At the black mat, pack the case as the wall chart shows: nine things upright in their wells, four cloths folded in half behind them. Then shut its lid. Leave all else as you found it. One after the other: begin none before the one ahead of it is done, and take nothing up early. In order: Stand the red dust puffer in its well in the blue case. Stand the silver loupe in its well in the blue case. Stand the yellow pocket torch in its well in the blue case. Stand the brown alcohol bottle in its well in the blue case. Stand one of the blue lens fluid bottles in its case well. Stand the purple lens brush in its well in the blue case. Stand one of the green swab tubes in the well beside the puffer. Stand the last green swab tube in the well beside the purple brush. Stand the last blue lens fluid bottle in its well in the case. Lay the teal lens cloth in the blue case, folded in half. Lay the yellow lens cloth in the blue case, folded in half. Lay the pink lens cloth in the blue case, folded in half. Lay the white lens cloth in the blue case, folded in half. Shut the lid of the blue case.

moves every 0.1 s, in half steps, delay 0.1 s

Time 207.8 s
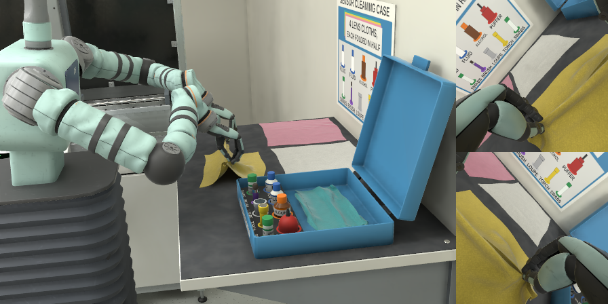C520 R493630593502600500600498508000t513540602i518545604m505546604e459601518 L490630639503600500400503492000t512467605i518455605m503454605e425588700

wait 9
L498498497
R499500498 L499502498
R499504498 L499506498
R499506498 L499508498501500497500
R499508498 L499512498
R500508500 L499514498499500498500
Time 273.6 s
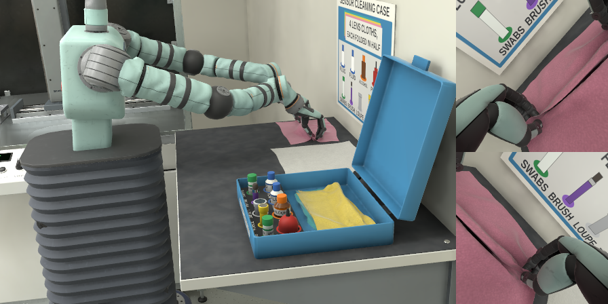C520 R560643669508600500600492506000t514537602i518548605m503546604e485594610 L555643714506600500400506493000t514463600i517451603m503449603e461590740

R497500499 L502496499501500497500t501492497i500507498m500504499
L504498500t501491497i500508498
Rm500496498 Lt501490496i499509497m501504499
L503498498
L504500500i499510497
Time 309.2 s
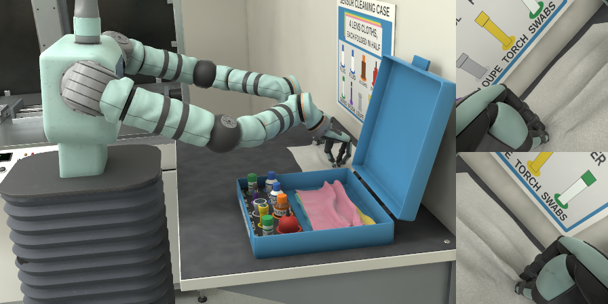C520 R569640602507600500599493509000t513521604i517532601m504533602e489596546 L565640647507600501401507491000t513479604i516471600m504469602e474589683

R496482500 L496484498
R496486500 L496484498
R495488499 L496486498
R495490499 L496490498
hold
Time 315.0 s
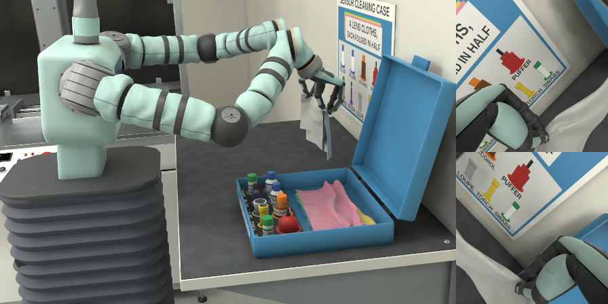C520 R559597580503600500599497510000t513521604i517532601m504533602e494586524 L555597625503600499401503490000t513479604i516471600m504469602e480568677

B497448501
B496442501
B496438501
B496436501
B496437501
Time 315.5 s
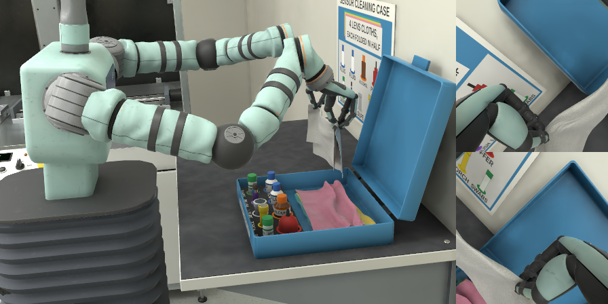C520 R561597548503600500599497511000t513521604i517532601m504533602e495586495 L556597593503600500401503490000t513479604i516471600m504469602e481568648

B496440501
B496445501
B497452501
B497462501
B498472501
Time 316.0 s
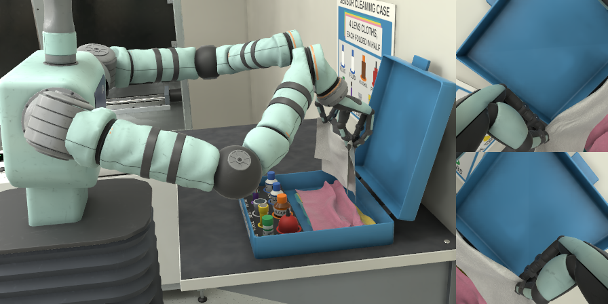C520 R562597518503600501599497511000t513521604i517532601m504533602e497586464 L557596563503600501401503489000t513479604i516471600m504469602e481568617

B499483500
hold
hold
B500500500
hold
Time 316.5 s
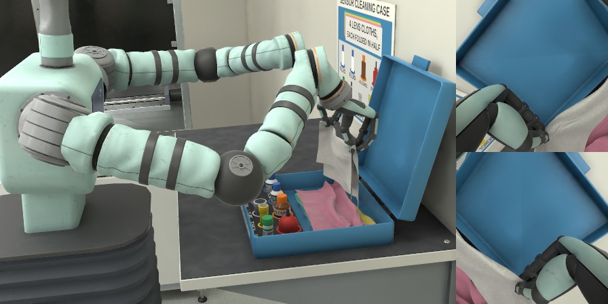C520 R562597513503600500599497511000t513521604i517532601m504533602e497586456 L557597558503600500401503489000t513479604i516471600m504469602e482568609

hold
hold
hold
hold
hold
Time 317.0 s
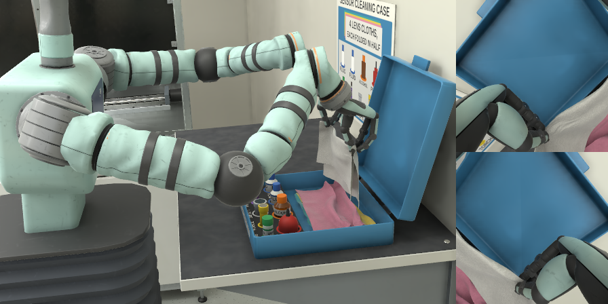C520 R562597512503600500599497511000t513521604i517532601m504533602e497586456 L557597557503600500401503489000t513479604i516471600m504469602e482568609

R496498500 L496498500
R493498500 L493498500
R489500497 L489500497
R485504497 L485502497
R482506497 L481504499
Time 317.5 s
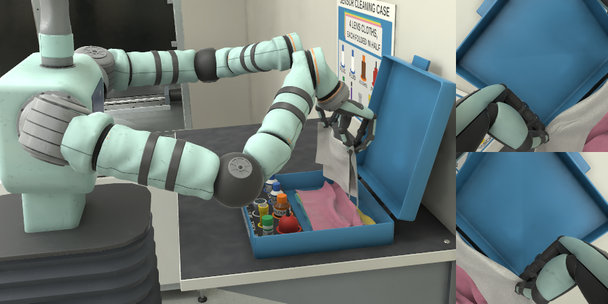C520 R561597513503600500599497511000t513521604i517532601m504533602e497586455 L556597557503600500401503489000t513479604i516471600m504469602e481568609

R478506499 L478508499
R474508499 L476510498
R473510497 L473510497
R473510497 L473508497
R473510497 L473510497
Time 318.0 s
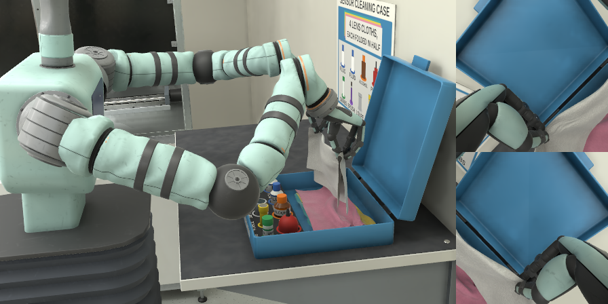C520 R555601512504600500599496511000t513521604i517532601m504533602e495590453 L550600557503600500401503489000t513479604i516471600m504469602e480570612

R474510499 L473510497
R475510496 L473510497
R475510496 L473510497
R473510497 L473508497
R473510497 L473508497
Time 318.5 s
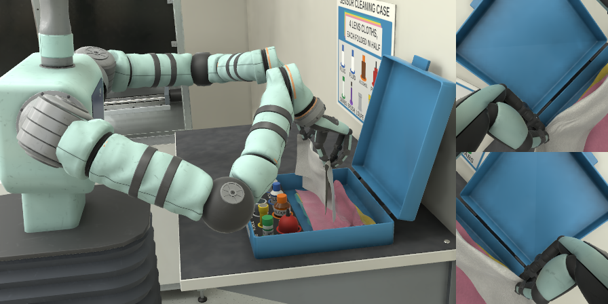C520 R548604512504600500599496511000t513521604i517532601m504533602e493595450 L543604556503600500401503489000t513479604i516471600m504469602e478572616

R473510497 L473510497
R474512499 L476514498
R477514500 L478516499
R483520498 L484520500
R489522497 L490522499
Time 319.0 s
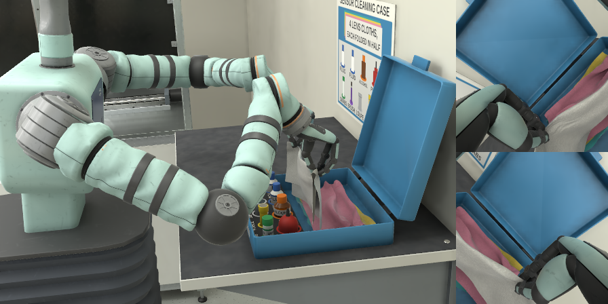C520 R542609511503600500599497511000t513521604i517532601m504533602e490599448 L537608556503600500401503489000t513479604i516471600m504469602e476574618

R495524499 L497524499
R500524500 L500526500
R505524501 L504524500
R507522500499500498500 L507522500
R512518500 L510520501501502497500
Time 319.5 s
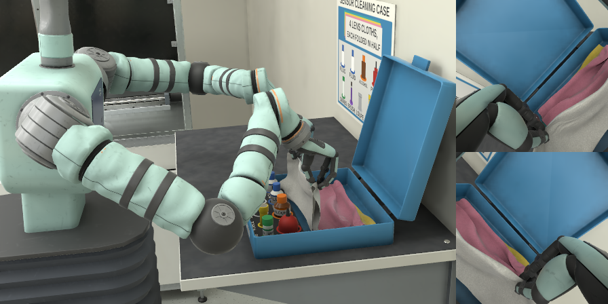C520 R543616511503600500599497511000t513521604i517532601m504533602e488603447 L538616556503600500401503489000t513479604i516471600m504469602e475578618

R514518501501500497500 L514520501
R515518503 L517518502501500497500
R515518503501500497500 L515518503
R515516503 L515516503500500496500
R516516500501500497500 L517516502
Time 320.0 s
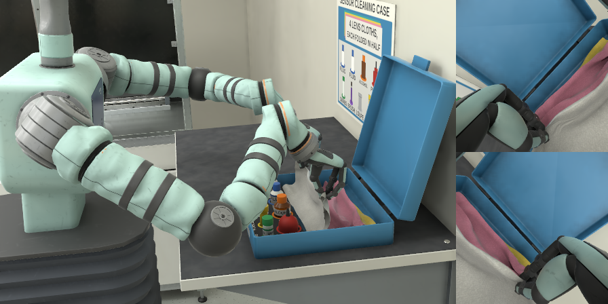C520 R547622512505600500599495511000t513521604i517532601m504533602e487604447 L542622557505600501401505490000t513479604i516471600m504469602e475582617

R517516502501500497500 L517516502
R517514502501500497500 L517516502501500497500
R519514501500500496500 L517514502
R519514501 L520514502
R518512503 L520514502501500497500
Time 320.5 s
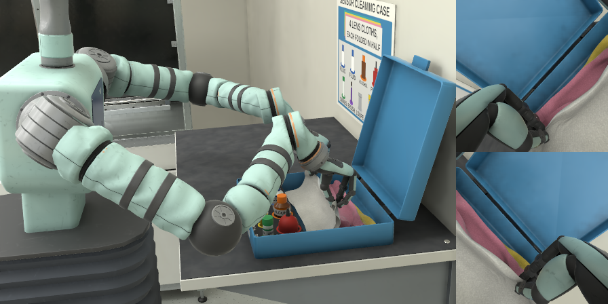C520 R553627512507600500599493511000t513521604i517532601m504533602e487604448 L548627557507600501401507490000t513479604i516471600m504469602e475585614

R520512502501500497500 L520514502500500496500
R520512502 L519512501
R520512502 L520512502
R520512502501500497500 L520512502501500497500
R520512502 L520512502
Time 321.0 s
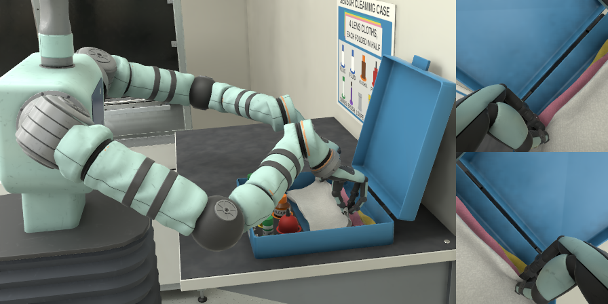C520 R559632513508600500599492511000t513521604i517532602m504533602e488603450 L555632558508600501401508490000t513479604i516471600m504469602e476587611

R519510501 L518510503
R517510502501500497500 L515508503499500498500
R513508502 L513508502
R508504502 L510506501501500497500
R505502501 L505502501
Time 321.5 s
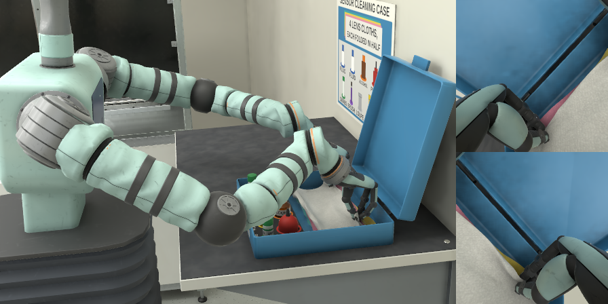C520 R565635513510599500599490511000t513521604i517532602m504533602e489602453 L560636559509600501401509490000t513479604i516471600m504469602e477588607

L503498501
hold
R499496498
hold
L497498499
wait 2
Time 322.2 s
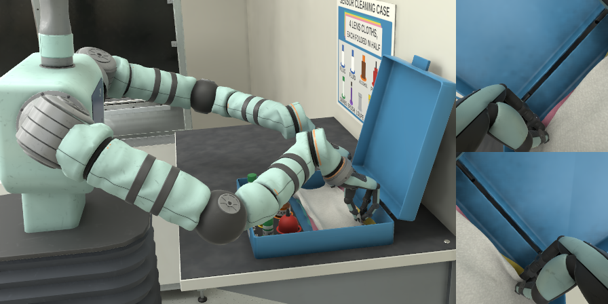C520 R566636513510599501599490511000t513521604i517532602m504533602e490602454 L561636559510599501401510490000t513479604i516471600m504469602e478588607

R496496500 L497494499
R493494500 L495492499
R492490498 L490490499
R489486497 L487486498
R485482497 L486482499
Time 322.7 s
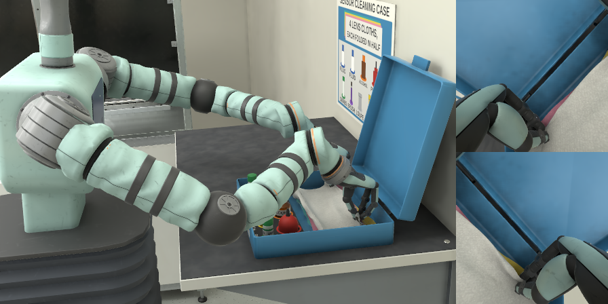C520 R565635513510599501599490511000t513521604i517532602m504533602e489602453 L560635558510599501401510490000t513479604i516471600m504469602e477588607

R483478498501500502500 L483478498
R480476498 L479474496499498503500
R477472497 L478472494
R476470495499502503500 L476472495e501484509
R476470495 L477470497501500502500
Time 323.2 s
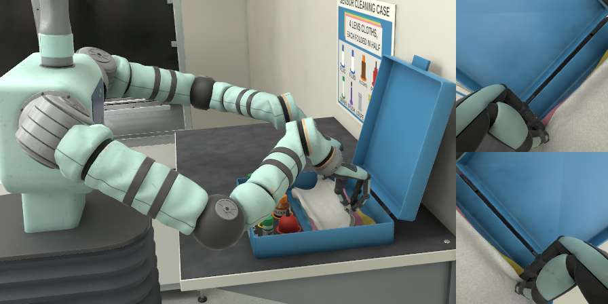C520 R560629513510600501599490511000t513521604i517532602m504533602e489603451 L555629557509600501401509489000t513479604i516471600m504469602e477587610

R475472496e504494491 L476470495
R476472495501500502500 L476472495499500503500
R476470495 L476472495
R475470496499500503500 L475470496499500503500
R475472496 L475470496
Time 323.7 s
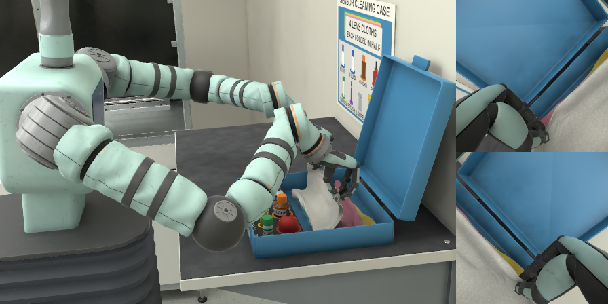C520 R553622511508600501599492510000t513521604i517532602m504533602e489602448 L549622556508600501401508489000t513479604i516471600m504469602e476583613

R475472496499500503500 L475472496
R473474497 L473474497499500503500
R473474497 L473474497
R473474497499500503500 L475474496501500502500
R473474497 L475472496502500503500
